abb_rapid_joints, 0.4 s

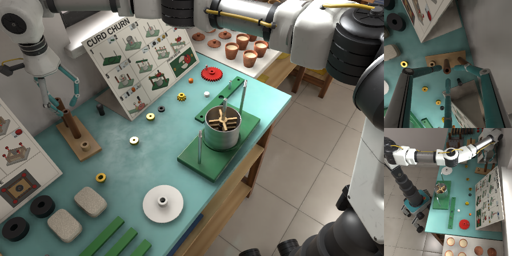R joints 81 54 -74 45 -102 89 -88, 645 -533 953, 3 -4 -100, -19 -98 3, 38, tips 0 -25 200, 22 13 200, -22 13 199. Torso joints 392. Base. Camera 401 134 1556, -14 -63 -76, -98 22 0
MoveAbsJ [81.4,53.5,-74.4,45.3,-101.8,89.4,-88.2], vmax, fine, tool0;
g_MoveTo 37.6;
Set_thumb [0.0,-25.3,199.6];
Set_index [21.6,12.7,199.6];
Set_middle [-21.7,12.8,199.5];
Set_torso [392.1];
Set_base [0.0,0.0,0.0];

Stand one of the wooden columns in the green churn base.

MoveAbsJ [78.7,53.5,-74.2,45.1,-100.9,86.9,-88.3], vmax, fine, tool0;
g_MoveTo 37.7;
Set_index [21.6,12.9,199.5];
Set_middle [-21.8,12.9,199.4];
